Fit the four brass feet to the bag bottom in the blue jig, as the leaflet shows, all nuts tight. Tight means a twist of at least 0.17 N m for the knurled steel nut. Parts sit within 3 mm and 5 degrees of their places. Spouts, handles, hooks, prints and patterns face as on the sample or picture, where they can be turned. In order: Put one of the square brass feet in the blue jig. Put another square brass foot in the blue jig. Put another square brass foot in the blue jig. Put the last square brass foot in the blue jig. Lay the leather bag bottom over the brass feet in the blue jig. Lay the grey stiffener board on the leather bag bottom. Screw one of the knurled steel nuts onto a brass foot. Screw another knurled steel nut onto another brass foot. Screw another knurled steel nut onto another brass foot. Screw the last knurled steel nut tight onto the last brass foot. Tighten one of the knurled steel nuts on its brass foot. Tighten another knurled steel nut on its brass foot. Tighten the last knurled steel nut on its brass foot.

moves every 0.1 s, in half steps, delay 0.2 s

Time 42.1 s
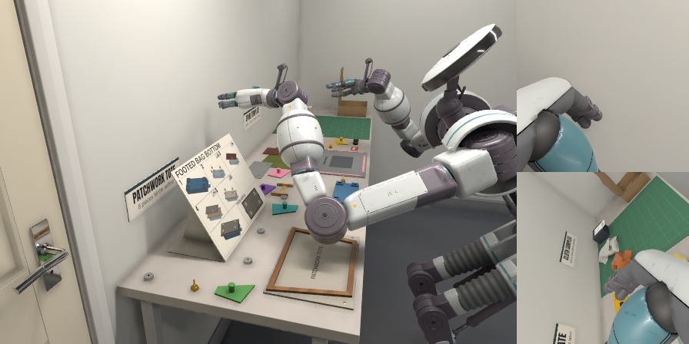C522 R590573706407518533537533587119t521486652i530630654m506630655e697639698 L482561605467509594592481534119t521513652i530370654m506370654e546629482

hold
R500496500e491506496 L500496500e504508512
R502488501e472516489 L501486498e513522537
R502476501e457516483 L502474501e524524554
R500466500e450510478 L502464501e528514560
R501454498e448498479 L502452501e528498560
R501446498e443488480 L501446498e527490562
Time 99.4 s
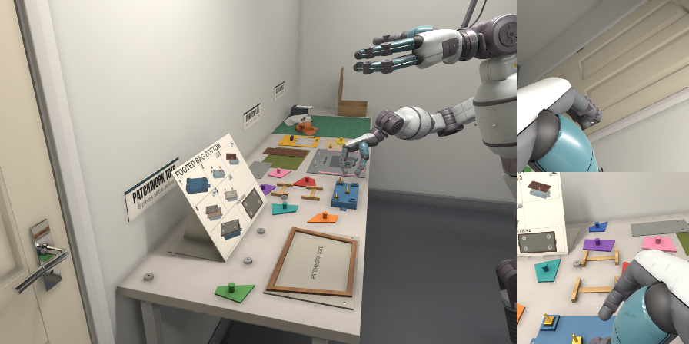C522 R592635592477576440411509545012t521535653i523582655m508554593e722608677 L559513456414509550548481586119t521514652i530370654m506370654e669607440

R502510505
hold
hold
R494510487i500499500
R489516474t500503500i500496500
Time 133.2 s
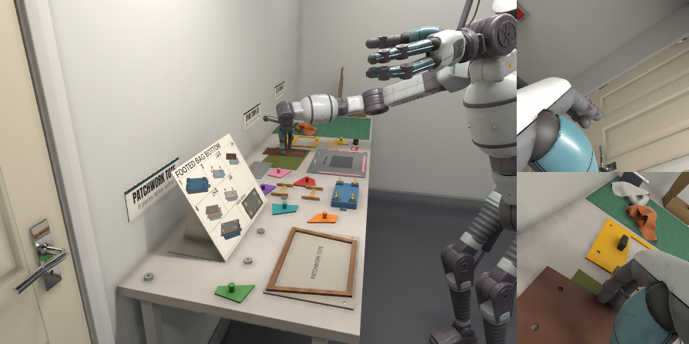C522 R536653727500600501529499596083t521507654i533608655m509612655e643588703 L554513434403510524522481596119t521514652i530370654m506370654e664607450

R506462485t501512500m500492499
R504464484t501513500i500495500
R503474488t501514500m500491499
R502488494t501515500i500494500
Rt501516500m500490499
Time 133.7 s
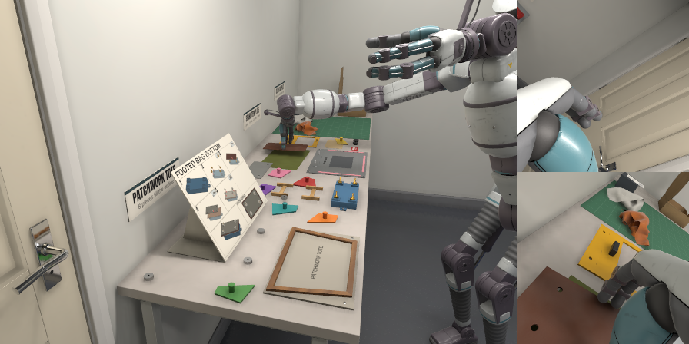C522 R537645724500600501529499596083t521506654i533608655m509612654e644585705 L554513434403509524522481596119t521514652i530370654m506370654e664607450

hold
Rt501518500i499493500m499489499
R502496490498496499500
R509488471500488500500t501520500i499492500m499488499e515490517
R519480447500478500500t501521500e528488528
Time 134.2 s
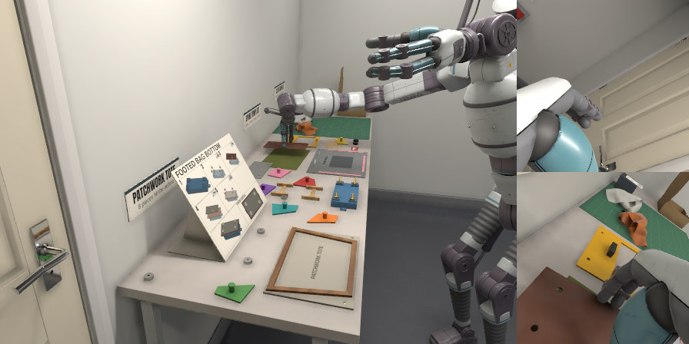C522 R537643723500600501528499596083t521506654i533607655m509612654e644585705 L554513434403509524522481596119t521514652i530370654m506370654e664607450

R527476420500468500500t502522500i500491500m500487499e536488534
R533476399498464499500t502523499e535490531
R538476386498464499500t502524499i500490500e531490525
R540480382498464499500t502525499m499486498e523494518
R539482380498464499500t502526499i499489500m499485498e517498511
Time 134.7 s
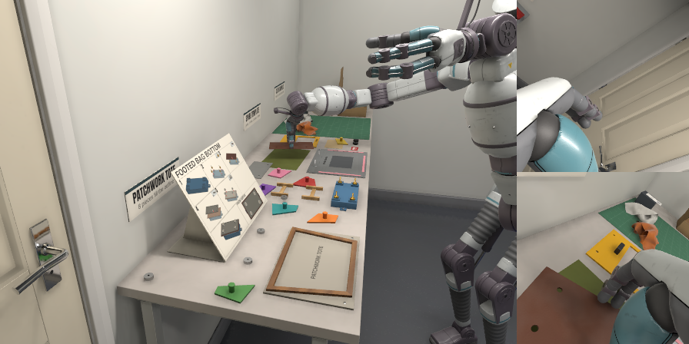C522 R543638705500600501505499600082t521507654i534607655m509612655e651582712 L554513434403509524522481596119t521514652i530370654m506370654e664607450

R539484380499464497500t502527498e509500506
R539482380499464497500t502528498i499488500m499484498e503502499
R541486379498464499500t503529498e500508496
R539486378498464499500e495512491
R539492378499464497500e489518485
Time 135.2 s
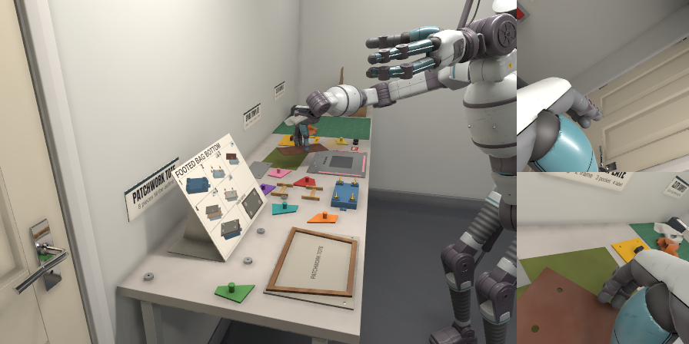C522 R554633674500600501472499596082t520507654i533607655m509612655e655582714 L554513434403509524522481596119t521514652i530370654m506370654e664607450

R537490379498464499500e485520479
R539496378498464499500e484524476
R539500378496464499500e479528472
R539500378498464499500e476530467
R539502380498462499500e475534460
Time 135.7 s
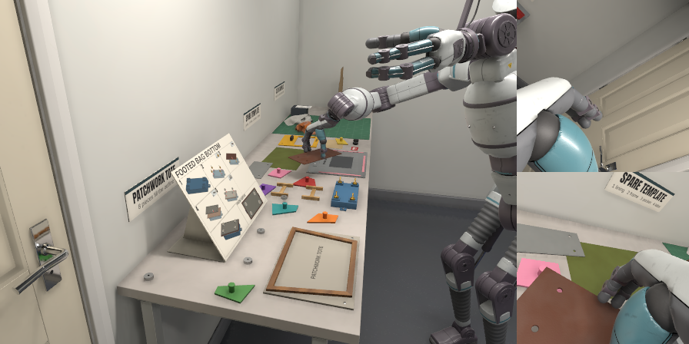C522 R565631642500600501443499582082t520507654i533607655m509612655e652586710 L554513434403510524522481596119t521514652i530370654m506370654e664607450

R539502380498462499500e474534457
R541506381498462499500e471534454
R539506380498464499500e469534449
R539508380498464499500e468534444
R535508389498464499500e472530446
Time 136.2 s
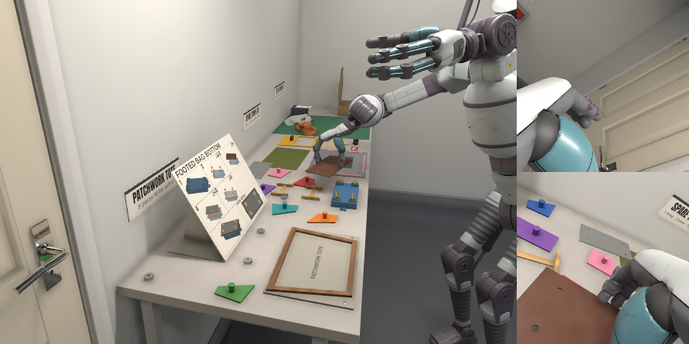C522 R575632611499600501419499559082t520507654i533607655m509612655e645595700 L554513434403509524522481596119t521514652i530370654m506370654e664607450

R534514404498468499500e478526453
R526516424498474499500
R520518443498480499500
R512514464498486499500
R507506483
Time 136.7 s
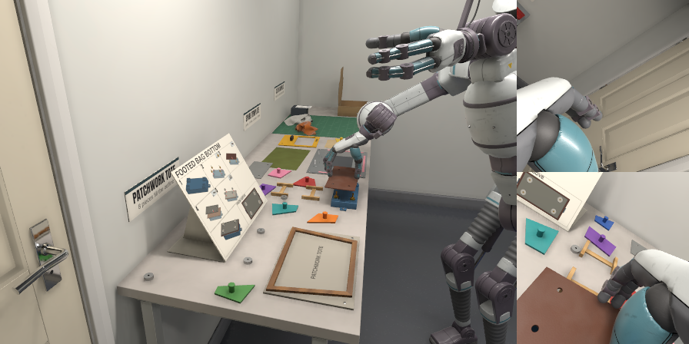C522 R583635586500600500406500534082t520507654i533607655m509612655e638603687 L554513434403509524522481596119t521514652i530370654m506370654e664607450

hold
hold
hold
R500510500
R500518500
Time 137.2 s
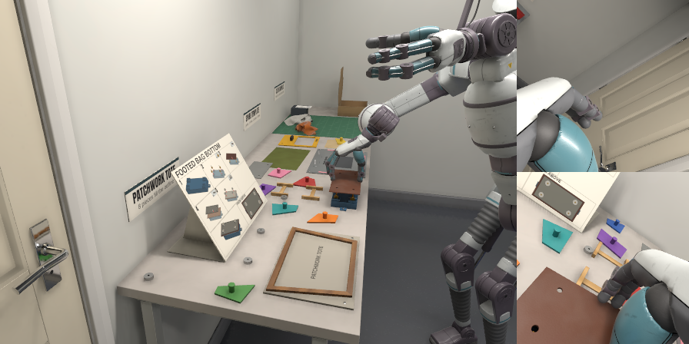C522 R585636583500600500405500530082t520507654i533607655m509612655e638604685 L554513434403509524522481596119t521514652i530370654m506370654e664607450

R502520501
R500516500
R500516500
R500518500502500501500
R500518500
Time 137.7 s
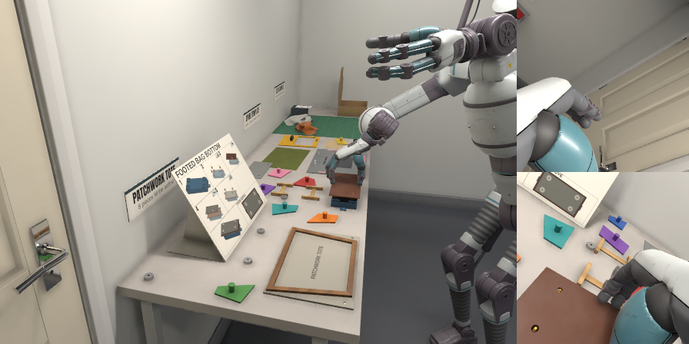C522 R585641583500600500405500530082t520507654i533607655m509612655e639606685 L554513434403509524522481596119t521514652i530370654m506370654e664607450

R500518500
Re501498503
hold
hold
hold
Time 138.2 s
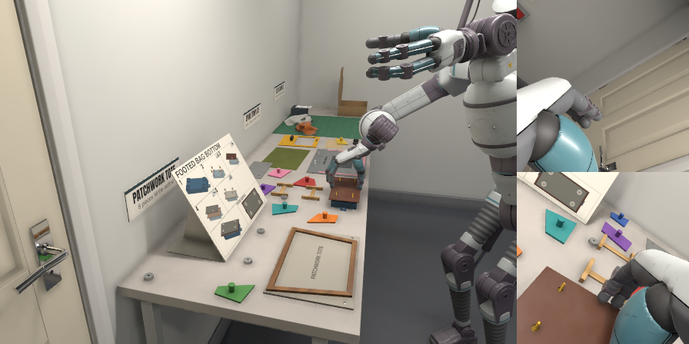C522 R585644583500600500405500530082t520507654i533607655m509612655e640607685 L554513434403509524522481596119t521514652i530370654m506370654e664607450

R500500500
Rt502520500i500493500m500489499
Rt502503500i500503500m500499500
Rt501492499i500510500m500506500
Rt501489499i500512499m500507500
Ri500508499
Rt500496499i500502499
hold
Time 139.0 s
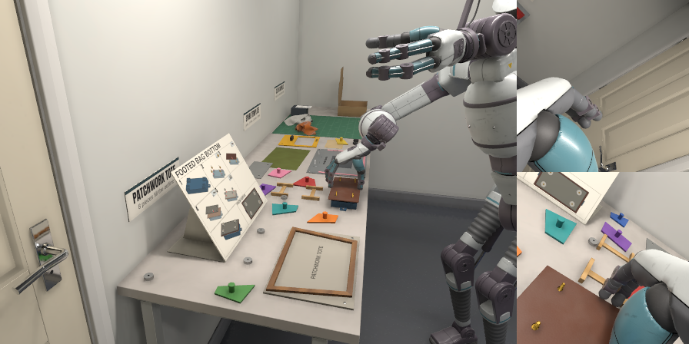C522 R585644583500600500405500530095t521501654i533617655m509617655e640606685 L554513434403509524522481596119t521514652i530370654m506370654e664607450

R500498500
R500484500
R497472503
R483470515
R469478531
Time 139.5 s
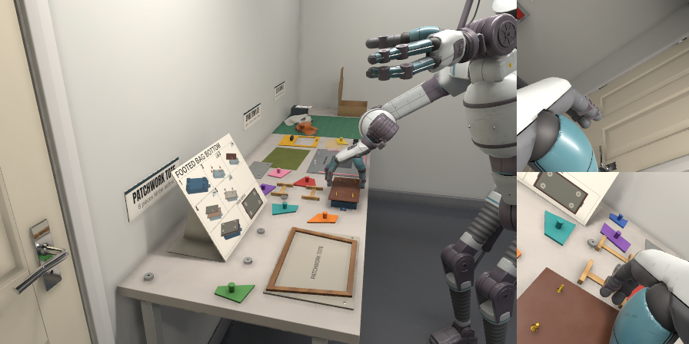C522 R585642583500600500405500530101t521497653i533618654m509619655e640606685 L554513434403509524522481596119t521514652i530370654m506370654e664607450

R445482552e502462537
R428488568e507454548
R415488580e510452551
R413492584e512456546
R411490583e512460541
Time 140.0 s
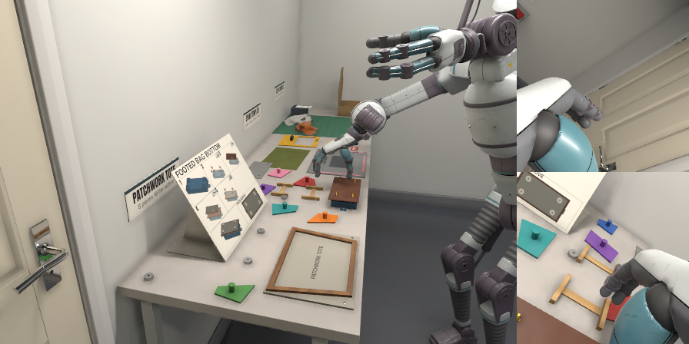C522 R572637595500600501405500530101t521497653i533618654m509619655e640599692 L554513434403509524522481596119t521514652i530370654m506370654e664607450

R411490583e510462534
R413494584e508468529
R411494583e506470524
R411500583
R411500583
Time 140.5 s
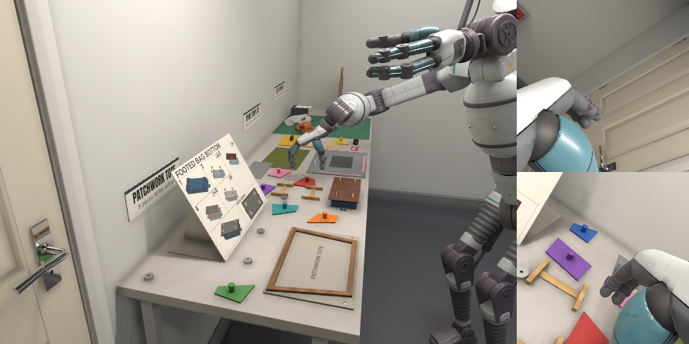C522 R549635616501600501404501530101t521497653i533618654m509619655e642589701 L554513434403509524522481596119t521514652i530370654m506370654e664607450

R413508584
R411510583
R411512583e487490495
R412514581e482490491
R414514582
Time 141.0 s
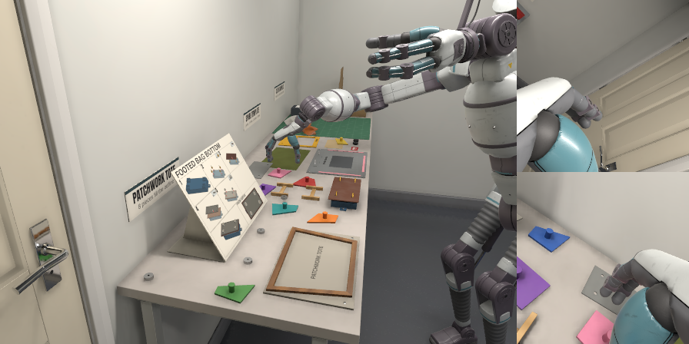C522 R526637638501600500405501530101t521497653i533618654m509619655e641584703 L554513434403509524522481596119t521514652i530370654m506370654e664607450

R417516579
R426518568
R439522556
R453522542
R466522532
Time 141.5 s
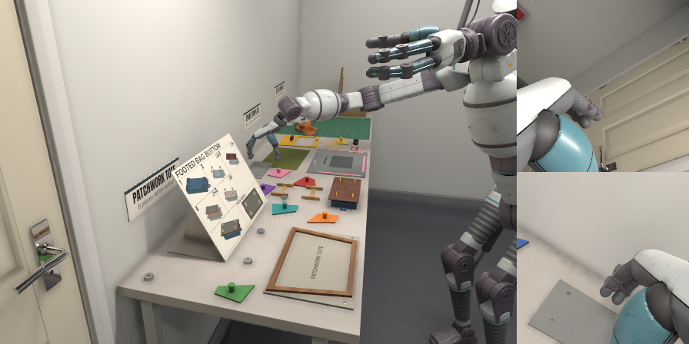C522 R504641657501600500405501530101t521497653i533618654m509619655e635583699 L554513434403510524522481596119t521514652i530370654m506370654e664607450

R481514516
hold
hold
hold
hold
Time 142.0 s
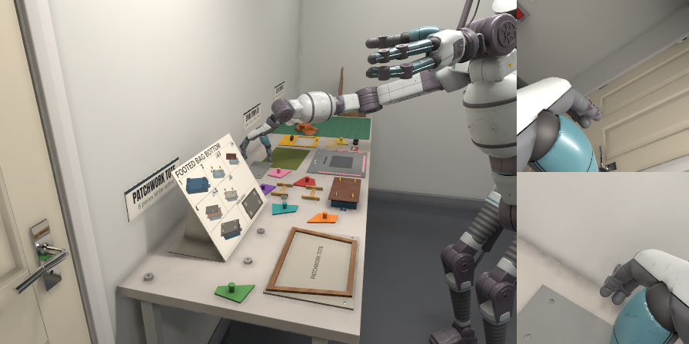C522 R498644663500600500404500530101t521497653i533618654m509619655e632584695 L554513434403509524522481596119t521514652i530370654m506370654e664607450

hold
R500516500t500505500i500495500m500497499
R501530498t500506500m500496499
R501538498m500495500
R498534499t500505501i500497501e500506496
R500530500t500500501i500499500
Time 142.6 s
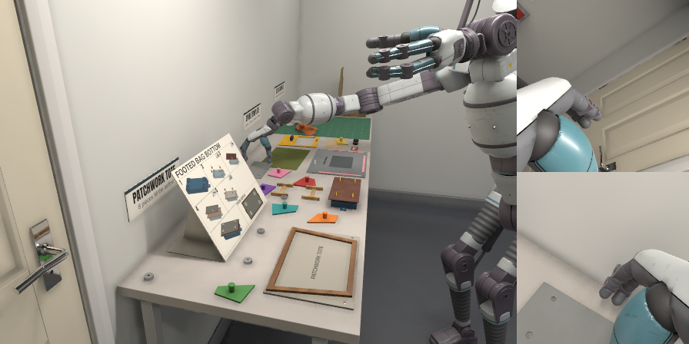C522 R498647663500600501405500530094t522501653i533614654m509616654e632586694 L554513434403509524522481596119t521514652i530370654m506370654e664607450

R501522498t500499500
R501518498
R500518500
hold
R500504500
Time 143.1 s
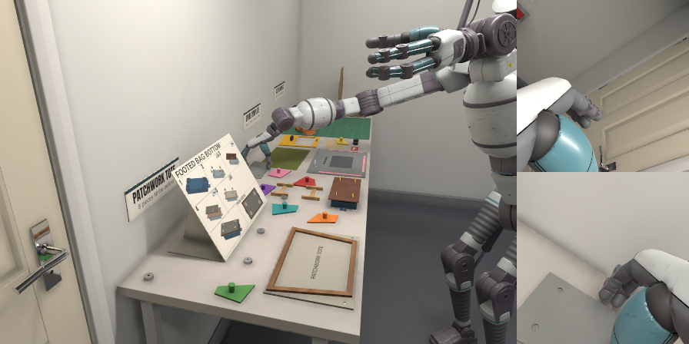C522 R498654663500600501404500530090t522503653i533613654m509613654e632588693 L554513434403509524522481596119t521514652i530370654m506370654e664607450

hold
hold
R500504500t500504500i500495500m500496500
Rt500507500i500491500m500493500
Rt500510500i500489500m500489500
Rt500499500i500494500m500489500
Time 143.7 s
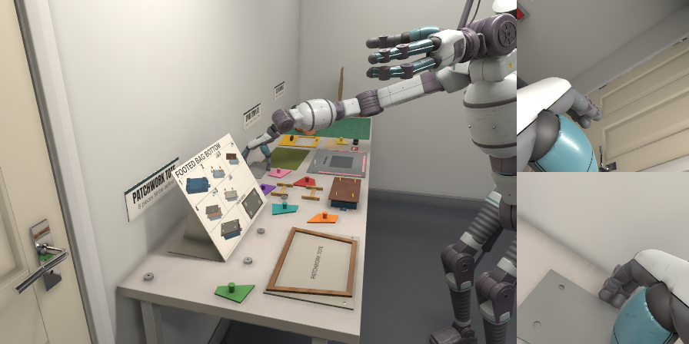C522 R498655663500600501404499530087t521504653i533610654m509612654e632588693 L554513434403509524522481596119t521514652i530370654m506370654e664607450

Ri500495500m500499500
Rt500512500i500495500m500496499
Rt501527499i500490500m500491499
Rt502538495i499484499m500485498
hold
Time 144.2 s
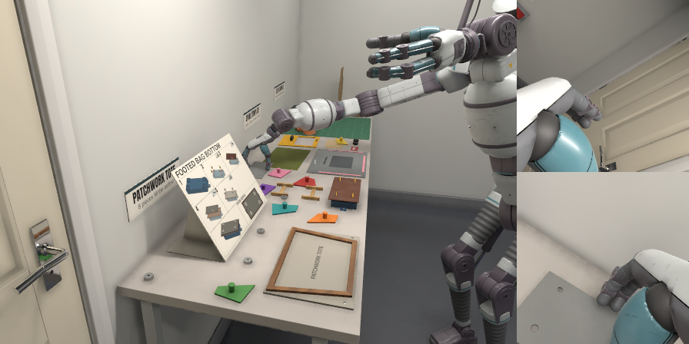C522 R498655663500600501405500530073t521510653i533601654m509605654e632588693 L554513434403509524522481596119t521514652i530370654m506370654e664607450

hold
R500498500i499483498m499484497
R500490500t503533495
R500482500t503532495i499484498m499485497
R501476498498498499500
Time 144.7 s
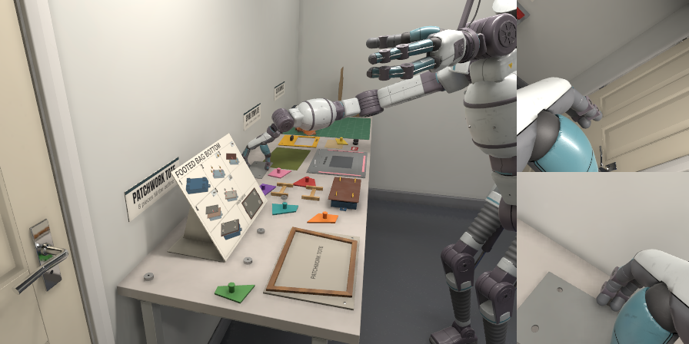C522 R498654663500600501405500530072t520511654i534602655m509606654e632588693 L554513434403509524522481596119t521514652i530370654m506370654e664607450

R507468494t503530496i499485498
R511464489t503529497i499486499m499486498
R513462490t503527497m499487498
R510468491i499487499
R507482494t503526497m499488498
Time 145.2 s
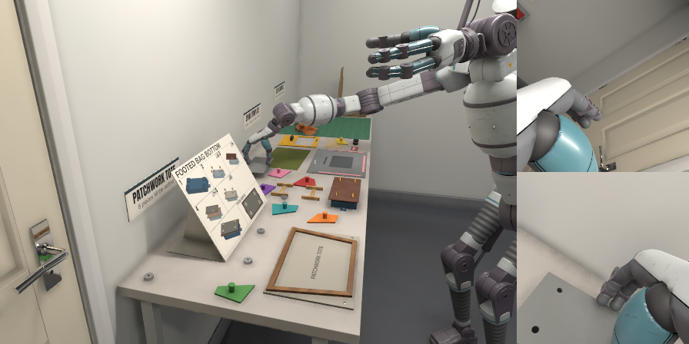C522 R500647661500600500404500529072t520511654i534602655m509606655e633586695 L554513434403509524522481596119t521514652i530370654m506370654e664607450

Rt503525497
hold
hold
R513494488
R530486473
R550478455t503526497e519492523
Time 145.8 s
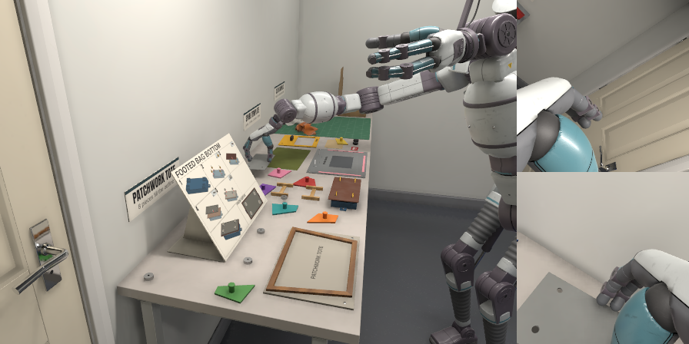C522 R501644660500600500404500529072t520511653i533602655m509606655e634585696 L554513434403509524522481596119t521514652i530370654m506370654e664607450

R564476441e522490526
R576476427e523494524
R583482421501502498500e521500519
R586482418
R586482418
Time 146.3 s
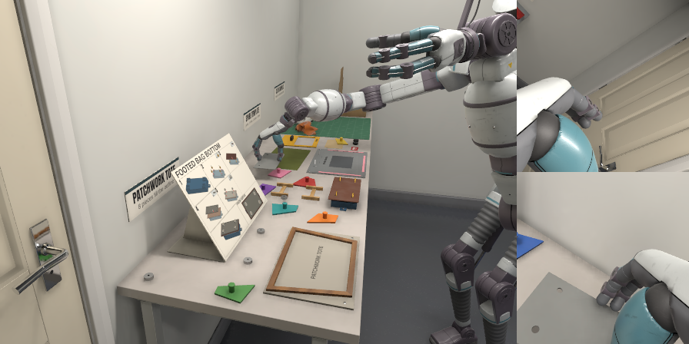C522 R515639648500600500404500529072t520511653i533602655m509606655e639583702 L554513434403509524522481596119t521514652i530370654m506370654e664607450

R586484418
R586484418
R588488419e500510494
R586492418e497512490
R586496418e494520483
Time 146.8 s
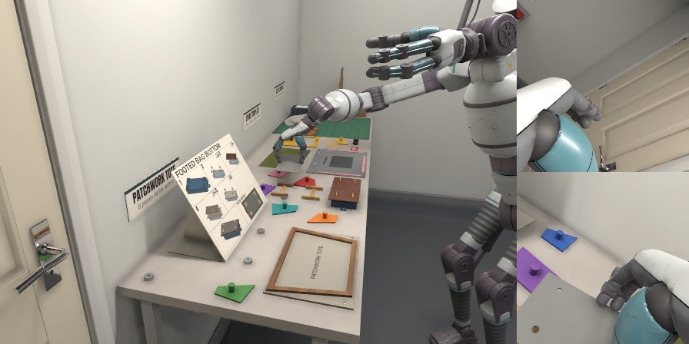C522 R537634627499600501405499530072t520511653i533602655m509606655e642585704 L554513434403509524522481596119t521514652i530370654m506370654e664607450

R587500416e491530475
R587502416e489534468
R587504416e487536463
R587504416501502498500e483540457
R583506419e482542452
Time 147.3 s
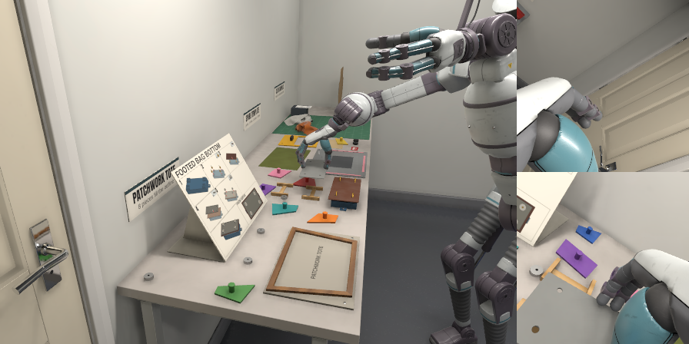C522 R560633606499600500405499530072t520511653i533602655m509606655e641591699 L554513434403509524522481596119t521514652i530370654m506370654e664607450

R573510428e486540454
R560514440e491536458
R548518454e494532465
R535516466e495524474
R518510481
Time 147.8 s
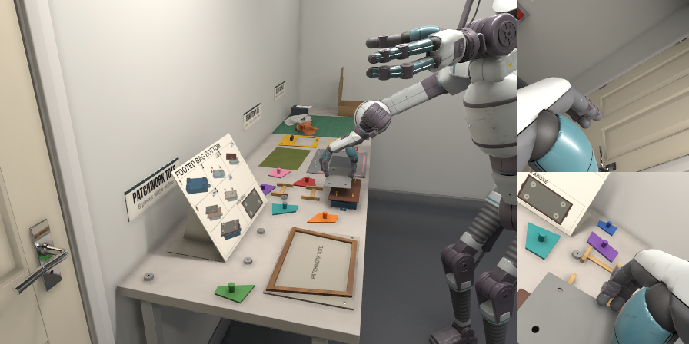C522 R580635587499600500405499531072t520511653i533602655m509606655e638601688 L554513434403510524522481596119t521514652i530370654m506370654e664607450

hold
R500500500
hold
hold
hold
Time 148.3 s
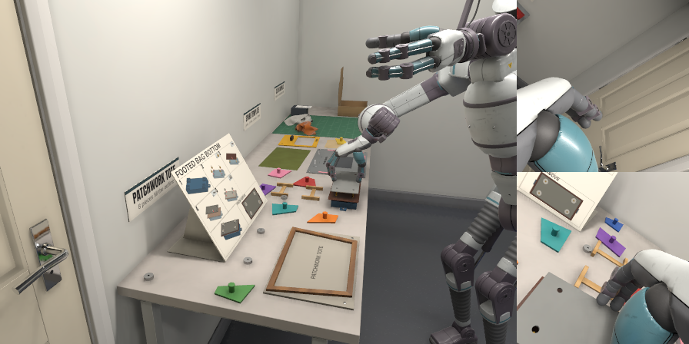C522 R585637583500600500405500531072t520511653i533602655m509606655e637604684 L554513434403509524522481596119t521514652i530370654m506370654e664607450

R500506500
R500514500
R500518500
R500516500
R500514500
R500514500
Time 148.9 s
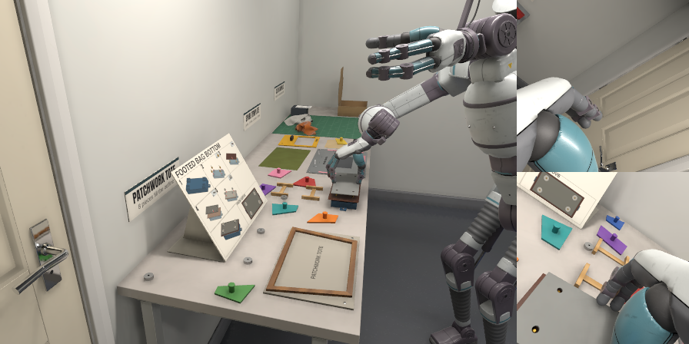C522 R585639583500600500405500531072t520511653i533602655m509606655e638605684 L554513434403509524522481596119t521514652i530370654m506370654e664607450

R500514500
R500514500
R500510500
hold
hold
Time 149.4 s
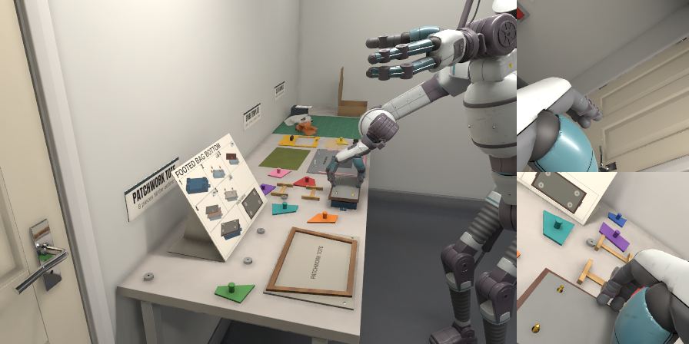C522 R585643583500600500405500531072t520511653i533602655m509606655e639606685 L554513434403509524522481596119t521514652i530370654m506370654e664607450

hold
Rt503518499i500493500m500492499
Rt502503500i500503500m500501500
Rt502492500i500510500m500506500
Rt501490500i500511500m500507500
Ri500510499
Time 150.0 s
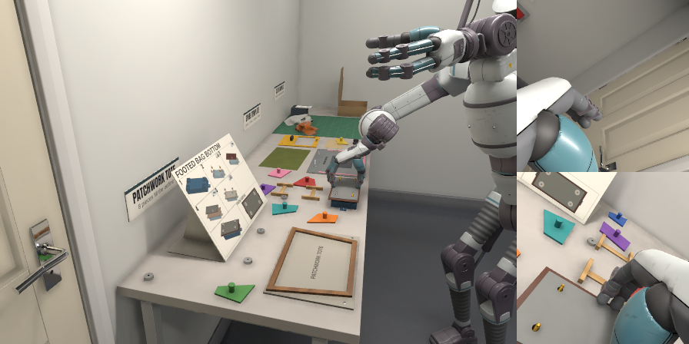C522 R585644583500600500405500531073t521512653i534604655m509608655e640607685 L554513434403509524522481596119t521514652i530370654m506370654e664607450

Ri500503500m500502500
Rt500499500
Ri500499500
hold
R500498500
R500486500
R499474497
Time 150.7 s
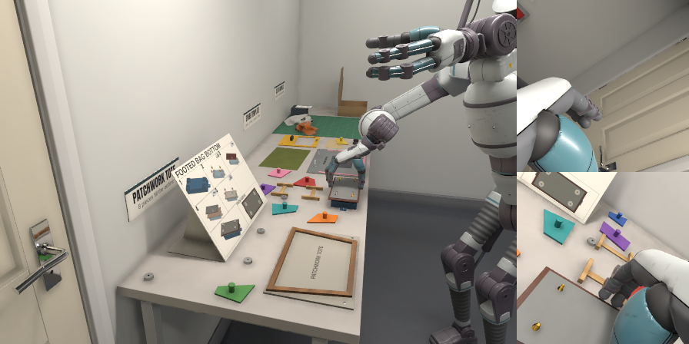C522 R585644583500600500405500531091t521502654i534613655m509614655e640607685 L554513434403509524522481596119t521514652i530370654m506370654e664607450

R490468492
R479470483e475490482
R460472469
R451476461
R454482463
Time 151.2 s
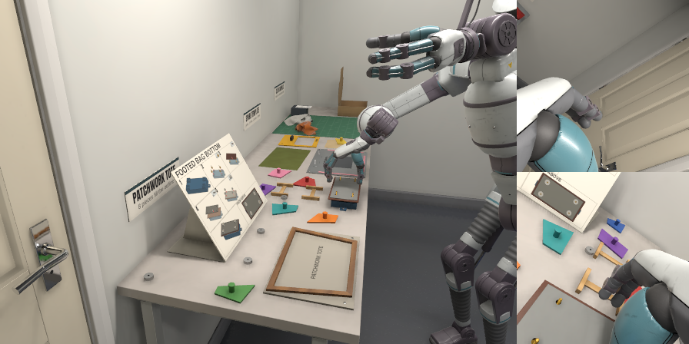C522 R582637580500600500405500531091t521502654i534613655m509614655e637605682 L554513434403509524522481596119t521514652i530370654m506370654e664607450

R465486473
R482492486
hold
hold
hold
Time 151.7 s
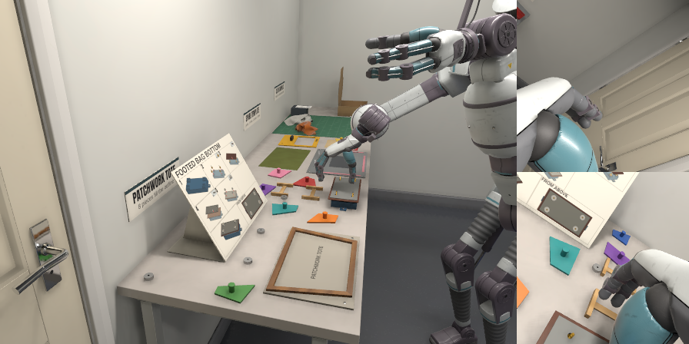C522 R573634573500600501405500531091t521502654i534613655m509614655e630605673 L554513434403509524522481596119t521514652i530370654m506370654e664607450

hold
Rt500499500i498502500m499493499
Rt500494500i495508500m498472489
Rt500488499i492513499m498448464
Rt500487498i492512498m500453447
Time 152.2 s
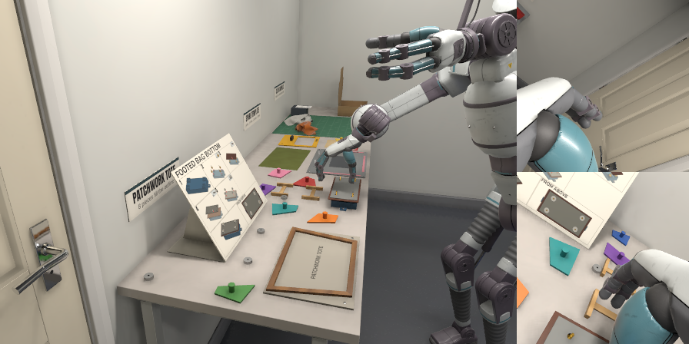C522 R573633573500600500405500531090t521501654i532615655m509608654e630605673 L554513434403509524522481596119t521514652i530370654m506370654e664607450

Rt500491498i493507498m501475459
Rt500495499m501493480
Rm501498492
Rm500500494
hold
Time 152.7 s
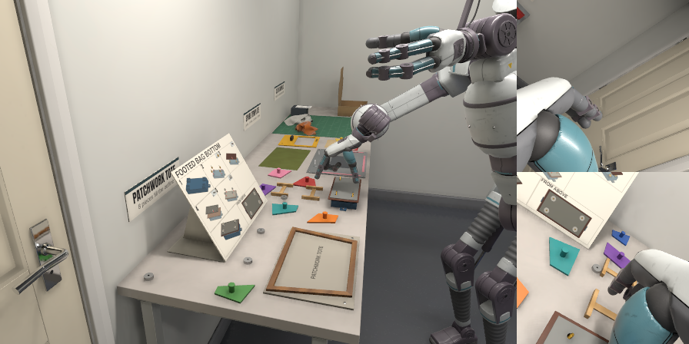C522 R573633573500600500405500531085t521486652i522630653m508554598e630605673 L554513434403509524522481596119t521514652i530370654m506370654e664607450

hold
R497500501t500503501i500496501
R487500510500504500500t500509502i500489502
R474498522500508500500t500512502i500487502
R457496537498512499500t500513501i500488501e498484516
R444494549500516500500t500511500i500490500e497482518
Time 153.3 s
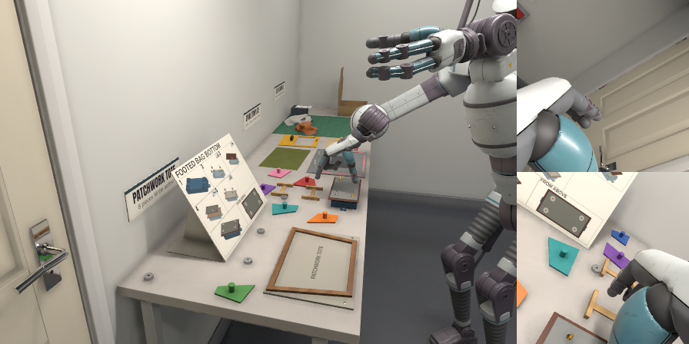C522 R572633574500600501405500532079t521489653i521624654m508554593e630605673 L554513434403509524522481596119t521514652i530370654m506370654e664607450

R438498555500520500500t500509500i500490500e499484514
R441504552500520500500t500509500i500490496e498490510
R451506543499516502500t500508498i501490490
R467506530499510502500t501509492i502491486
R483500515t502509487i503491485
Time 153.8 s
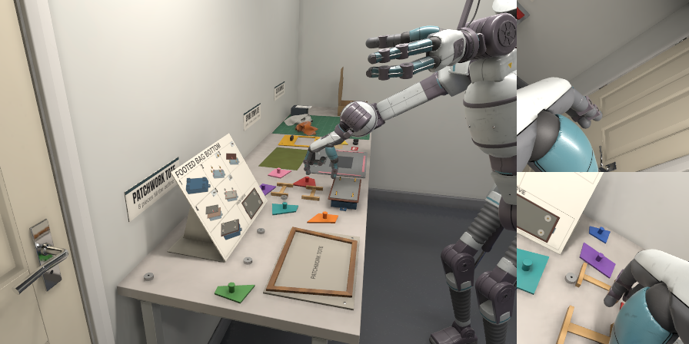C522 R558633586501600500411501546052t521508654i522604654m508554593e629601677 L554513434403509524522481596119t521514652i530370654m506370654e664607450

R493500506502502501500t502509484i502491491
R500500500t502507487i501496496
Rt500505493i500497499
Rt500503497i500496499
Rt500502499
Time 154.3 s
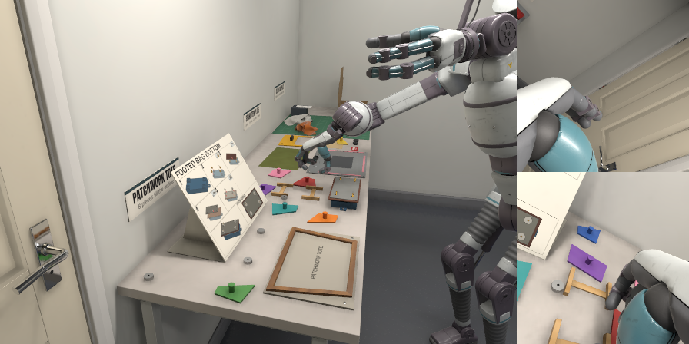C522 R554634590500600500413500550028t524523636i525589636m508554593e629601677 L554513434403509524522481596119t521514652i530370654m506370654e664607450

Rt500502500i500498500
Rt500504500
Rt500502500i500499500
Rt501504499i501495499m500500497 B501502500
Rt500502500i500500501m501500500 B503505500
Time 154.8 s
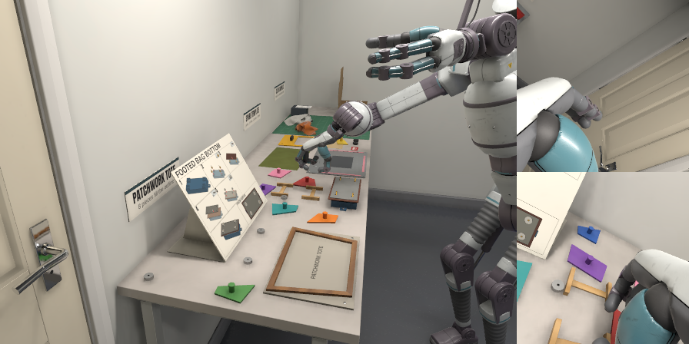C522 R554634590500600500413500550022t524528633i525586635m508554593e629601677 L554513434403509524522481596119t521514652i530370654m506370654e664607450

Ri500502500m500500501 B505507500
B506509500
Ri500501500 B508511500
B510514500
B511516499
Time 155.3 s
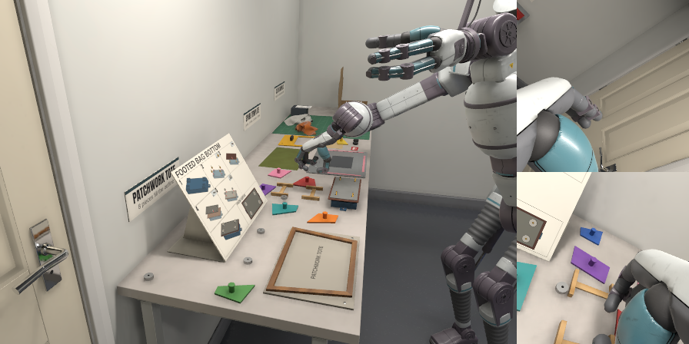C522 R553634587500600500413500550019t524531633i526586635m508554593e628601674 L553513431403509524522481596119t521514652i530370654m506370654e663607447

B512518499
B513520500
B515522500
B517524500
B518526499
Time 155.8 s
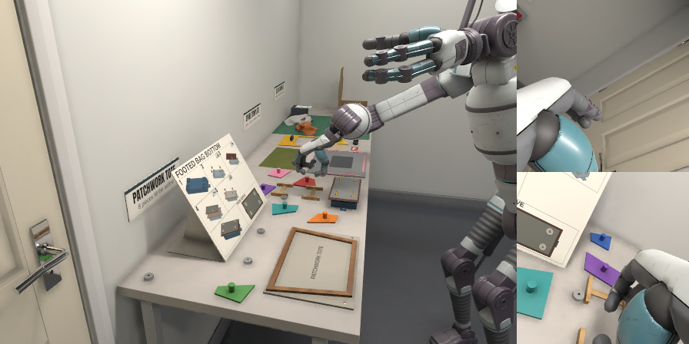C522 R549634578500600500414500550019t524531633i525586635m508554593e624601665 L549513422403510524522481596119t521514652i530370654m506370654e659607437

B519527499
B520529499
B521531500
B522533500
B524534500
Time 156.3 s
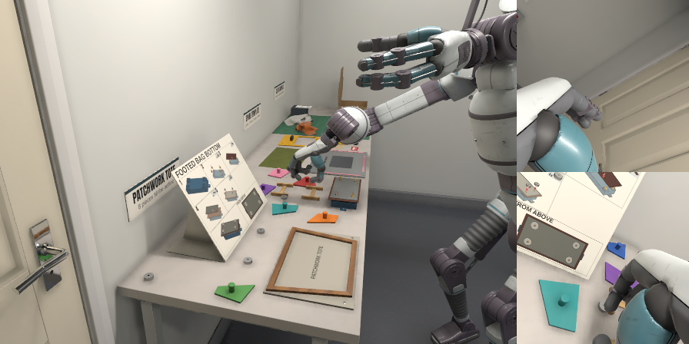C522 R543634563500600500414500550019t524531633i525586635m508554593e618601650 L543513407403510524522481596119t521514652i530370654m506370654e653607422

B525535499
B525537499
B526538499
B526539500
B527539500
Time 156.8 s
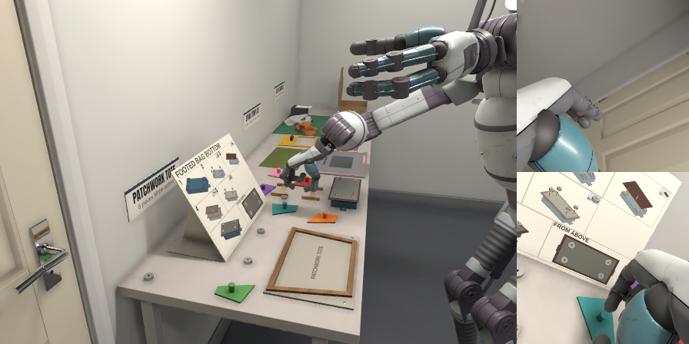C522 R535634543500600500414500551019t524531633i525586635m508554593e611601629 L534513387404510525522481596119t521514652i530370654m506370654e644607402

B528540500
B528541499
B528542499
R500500500 B529542499
B529542499
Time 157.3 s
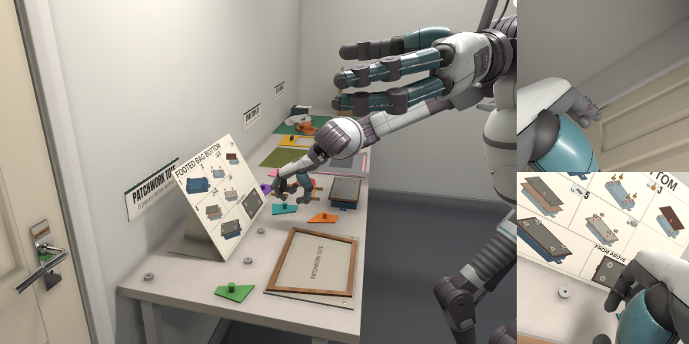C522 R525634519500600500414500551019t524531633i525586635m508554593e601601606 L525513364404510525523481596119t521514652i530370654m506370654e635607378

B529542499
B529542500
B529542500
B529542499
B529541499
